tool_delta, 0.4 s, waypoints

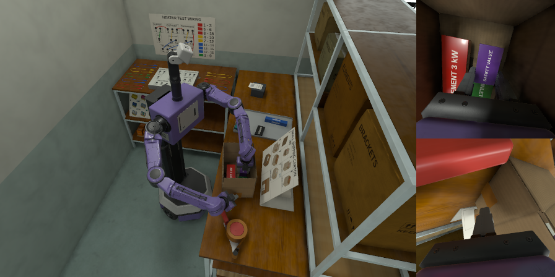R 139 1194 691, 57 59 57, -54 -25 80, 0. L 203 1206 883, 0 99 11, 100 0 -6, 45. Base. Camera 1276, -1 72 69, 100 1 0

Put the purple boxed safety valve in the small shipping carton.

R500500500 L498500523500500500494 B500500500
